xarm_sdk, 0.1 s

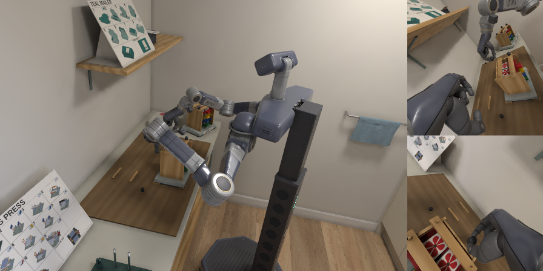R 528 109 275, 0 0 -100, 77 63 0, 5, tips 15 32 124, 16 60 125, 7 45 62, -10 43 55, -22 42 51. L 402 380 356, 18 -19 -97, -68 68 -26, 19, tips 16 -23 107, 17 -71 107, 6 -43 74, -10 -40 66, -21 -39 60. Base. Camera -284 1233 1024, 42 -77 -48, -85 -52 9
right.set_servo_cartesian([527.9, 109.2, 274.9, 179.8, -0.1, 129.4])
right.set_gripper_position(49)
right.move_thumb(15.1, 31.9, 123.9)
right.move_index(15.6, 60.1, 124.8)
right.move_middle(6.5, 44.7, 62.3)
right.move_ring(-9.8, 42.7, 55.4)
right.move_little(-22.2, 42.2, 50.6)
left.set_servo_cartesian([402.1, 380.0, 355.8, -164.9, -0.3, -135.2])
left.set_gripper_position(168)
left.move_thumb(16.4, -23.1, 106.5)
left.move_index(16.9, -70.7, 107.5)
left.move_middle(6.2, -43.4, 73.9)
left.move_ring(-10.0, -40.5, 65.8)
left.move_little(-21.4, -38.9, 59.6)
base.move(0.0, 0.0, 0.0)

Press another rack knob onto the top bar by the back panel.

right.set_servo_cartesian([528.1, 108.2, 275.0, 179.8, -0.1, 129.3])
right.set_gripper_position(0)
right.move_thumb(17.0, 48.7, 118.4)
right.move_index(18.4, 43.5, 118.4)
right.move_middle(6.5, 44.7, 62.2)
right.move_ring(-9.9, 42.1, 56.1)
right.move_little(-21.9, 42.2, 50.6)
left.set_servo_cartesian([402.2, 379.0, 356.1, -165.0, -0.2, -135.1])
left.set_gripper_position(169)
left.move_thumb(15.9, -23.0, 106.6)
left.move_index(16.5, -71.5, 108.3)
left.move_middle(6.3, -43.4, 74.0)
left.move_ring(-10.0, -40.6, 65.4)
left.move_little(-21.1, -38.9, 59.5)
base.move(10.1, -42.3, 6.9)
